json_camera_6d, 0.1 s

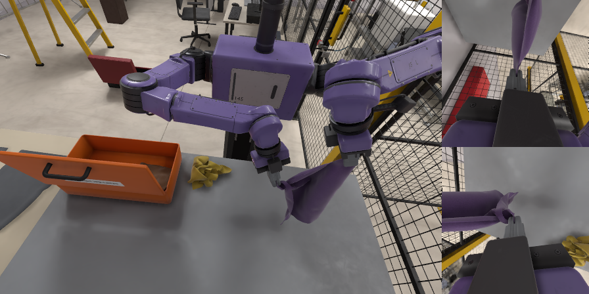R 165 104 620, 29 77 56, -94 33 4, 2. L 303 30 475, 42 61 67, 14 -77 62, 2. Base. Camera 1657, 4 -62 -78
{"right": {"position": [0.165, 0.104, 0.620], "rotation": [0.159, 0.543, -0.825, -0.943, 0.330, 0.035], "gripper": 0.002}, "left": {"position": [0.303, 0.030, 0.475], "rotation": [-0.895, 0.168, 0.413, 0.140, -0.773, 0.619], "gripper": 0.002}, "base": [0.000, 0.000, 0.000]}

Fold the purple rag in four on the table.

{"right": {"position": [0.166, 0.103, 0.620], "rotation": [0.159, 0.539, -0.827, -0.943, 0.332, 0.035], "gripper": 0.000}, "left": {"position": [0.303, 0.030, 0.475], "rotation": [-0.895, 0.168, 0.413, 0.141, -0.773, 0.618], "gripper": 0.000}, "base": [0.000, 0.000, 0.000]}
